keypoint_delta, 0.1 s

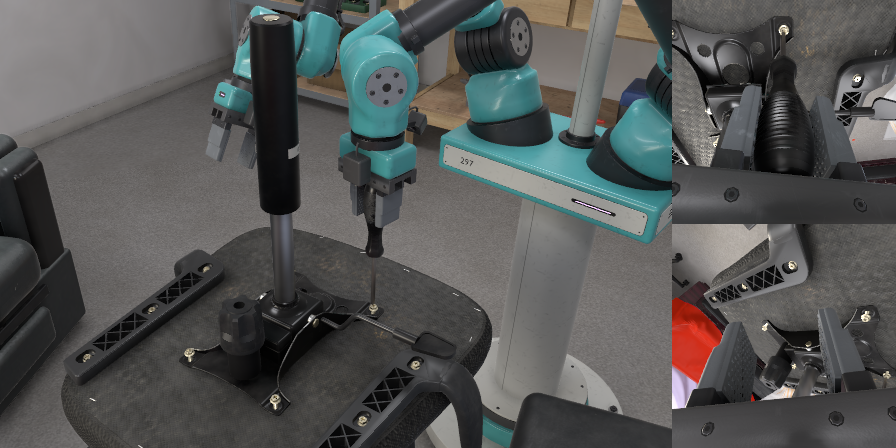R -166 477 973, -33 88 -35, 73 47 49, 49. L 54 476 803, 1 100 -1, 68 -1 -73, 34. Camera 1450, 0 53 85, 100 0 0

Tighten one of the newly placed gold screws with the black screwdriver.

R500500500 L499500501484500531519500466
